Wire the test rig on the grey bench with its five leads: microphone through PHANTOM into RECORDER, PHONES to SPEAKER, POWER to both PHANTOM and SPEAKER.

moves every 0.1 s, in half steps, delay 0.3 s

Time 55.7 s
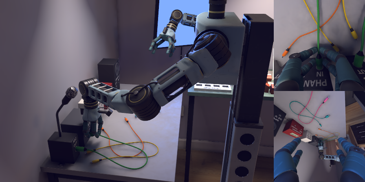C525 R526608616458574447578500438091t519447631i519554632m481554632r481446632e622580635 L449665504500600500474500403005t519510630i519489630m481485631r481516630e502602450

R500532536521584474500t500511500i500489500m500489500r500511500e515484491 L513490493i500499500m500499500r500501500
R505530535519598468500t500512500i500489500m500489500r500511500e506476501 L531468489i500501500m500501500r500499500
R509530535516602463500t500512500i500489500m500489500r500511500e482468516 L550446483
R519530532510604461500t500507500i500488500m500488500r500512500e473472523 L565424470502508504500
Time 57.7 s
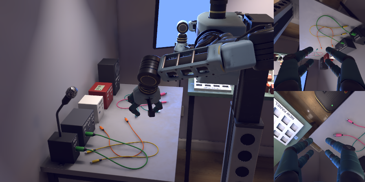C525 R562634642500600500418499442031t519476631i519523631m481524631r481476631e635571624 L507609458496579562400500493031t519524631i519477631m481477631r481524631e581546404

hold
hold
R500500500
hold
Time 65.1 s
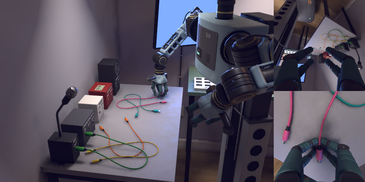C525 R528676626500600500444500583004t519491631i519511631m481517631r481483631e579567642 L544606432478574563405500468031t519524631i519477631m481477631r481524631e629547409

Rt500505497i500493497m500497499r500503499
Rt500511495i500484493m500487496r500513496
Rt500517491i500476487m500479491r500521491
Rt500519490i500473485m500478490r500522490
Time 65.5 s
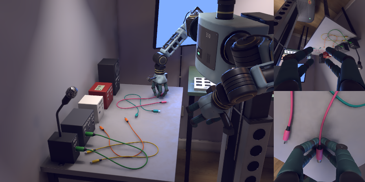C525 R528676626500600500444500583002t518493633i519511633m481517631r481483631e580567642 L544606432478574563405500468031t519524631i519477631m481477631r481524631e629547409

Rm500478490
hold
R494494501t500525485i500465477m500469483r500530483
R482480502t500528482i500461472m500465478r500534478e492488503
R461450506i500461471r500535477e494482501 Le498498500
R441412510e504482498 Le500500500
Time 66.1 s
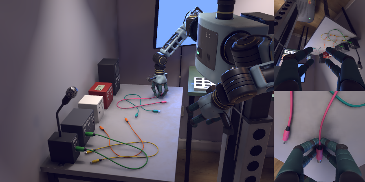C525 R528676626500600500444500583001t518493632i519510632m481515630r481486630e580567642 L544606432478574563405500468031t519524631i519477631m481477631r481524631e629547409

R433382503502496500500i500461471m500465477e519486496 Le500504500
R441362492500490500500e525490492
R449356467500474500500e517494496 Le500500500
R451354433500452500500e494498501 Le500500500
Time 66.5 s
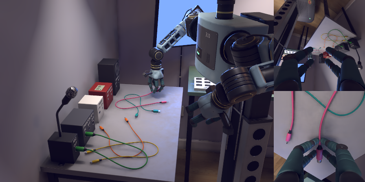C525 R521666628500600500444500583000t518493632i519510632m481514630r481486630e579565642 L544606433478574563405500468031t519524631i519477631m481477631r481524631e629547409

R444368400500430500500e455504507
R436392377500414500500e414510515
R431426366500406500500
R428458362500404500500
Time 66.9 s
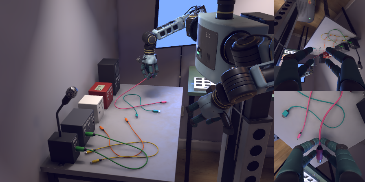C525 R512642621499600500430500572000t518493632i519510632m481514630r481486630e582564642 L544606433478574563405500468031t519524631i519477631m481477631r481524631e629547409

R428482362500404500500
R428494360500404500500
R430500360500402500500
R430500360500404500500
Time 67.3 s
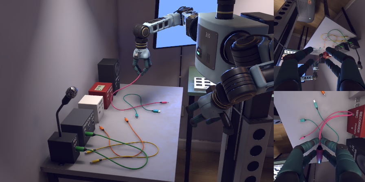C525 R500630599500600501403500526000t518493632i519510632m481514630r481486630e564565644 L544606433478574563405500468031t519524631i519477631m481477631r481524631e629547409

R430506360498404500500
R430514360498404500500e361508405
R430538360498402502500
R430566360498402502500
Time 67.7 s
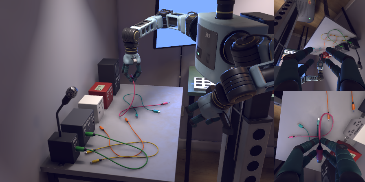C525 R486630572500600501407501464000t518493632i519510632m481514630r481487630e530567634 L544606433478575563405500468031t519524631i519477631m481477631r481524631e629547409

R430592362498404502500
R432610362498406502500
R438616377498414502500
R450616398498428504500e458552377
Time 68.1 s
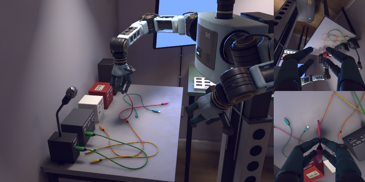C525 R474639548501600501441501419000t518493632i519510632m481514630r481487630e509571614 L544606432478575563405500468031t519524631i519477631m481477631r481524631e629547409

R465602430498448504500
R480578464
R491548487498486504500
R498524500500496504500
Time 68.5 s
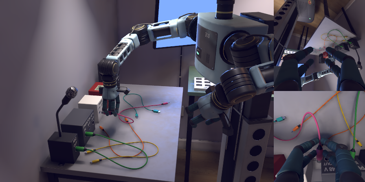C525 R465657531501600501478501402000t519493632i519510632m481514630r481487630e502579597 L544606432479574563405500468031t519524631i519477631m481477631r481524631e629547410

hold
hold
R500500502
hold
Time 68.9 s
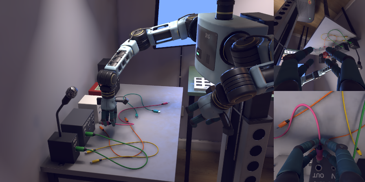C525 R464665528500600501487501401000t519493632i519510632m481514630r481487630e501583589 L544606432478574563405500468031t519524631i519477631m481477631r481524631e630547410

hold
R498500504498500500500
R496500504
R487500505
R481500506498502500500
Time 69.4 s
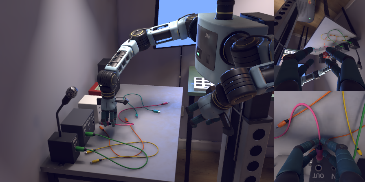C525 R463665528500600501487500401000t519493632i519510632m481514630r481487630e501584589 L544606432478574563405500468031t519524631i519477631m481477631r481524631e630548410

R475500506
R473500507
R473498507
R475498508
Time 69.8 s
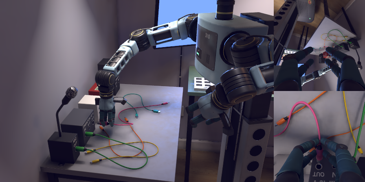C525 R460665528500600500487500401000t518493632i519510632m481514630r481487630e501584588 L544606432478574563405500468031t519524631i519477631m481477631r481524631e630548410

R479498506
R485500505
hold
hold
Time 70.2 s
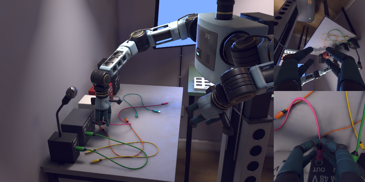C525 R456665529500600499486499401000t518493632i519510632m481514630r481487630e500584586 L544606432478574563405500468031t519524631i519477631m481477631r481524631e630547410

hold
R496500504
R494500503
R490498503
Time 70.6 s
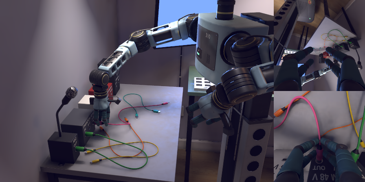C525 R455665529500600499486499401000t518493632i519510632m481514630r481487630e500584585 L544606432478574563405500468031t519524631i519477631m481477631r481524631e630548410

R485498505
R481500506
R477500506
R479500506
